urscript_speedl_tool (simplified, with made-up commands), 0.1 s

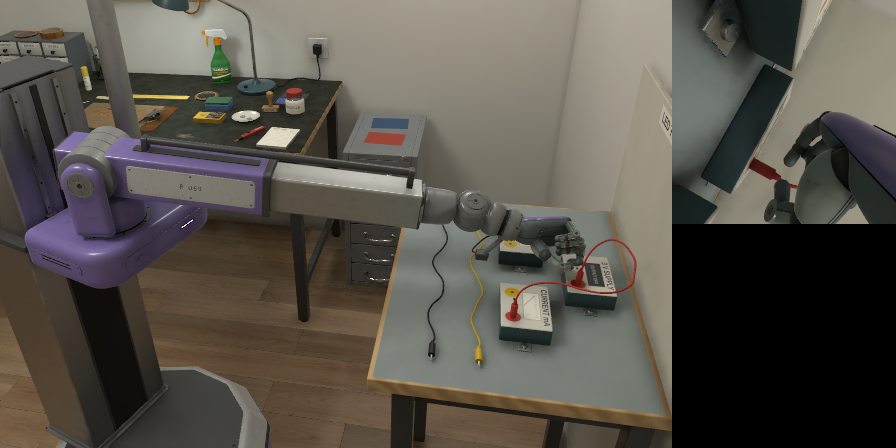R 442 728 985, 51 28 -81, 85 2 53, 1, tips 16 32 104, 18 63 104, 7 32 73, -8 29 66, -17 31 58. Base. Camera 800, -2 53 85, 100 3 0

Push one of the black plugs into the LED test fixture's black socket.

speedl(in_tool([-0.081, -0.011, -0.139, 0.09, 0.26, 0.13]), a=5)
rq_move(245)
set_thumb([0.004, 0.011, -0.001])
set_index([0.000, 0.000, 0.000])
set_middle([0.000, 0.011, 0.034])
set_ring([-0.005, 0.010, 0.024])
set_little([0.000, 0.000, 0.024])
set_base([0.000, 0.000, 0.00])
